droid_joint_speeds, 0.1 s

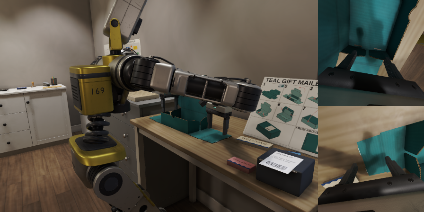R joints 71 41 -79 102 -103 88 -121, 440 -152 49, 1 6 -100, 0 100 6, 81. L joints 107 44 -120 107 -82 70 -33, 425 200 79, -1 0 -100, -100 0 1, 79. Torso joints 356. Base. Camera -278 -805 386, 52 83 -23, 84 -54 -4

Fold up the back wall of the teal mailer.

[-0.06, -0.04, -0.04, -0.09, -0.06, -0.08, -0.04, 0.26, 0.00, 0.02, 0.00, 0.03, 0.01, -0.01, 0.08, 0.28, 0.000, 0.000, 0.000, 0.00]
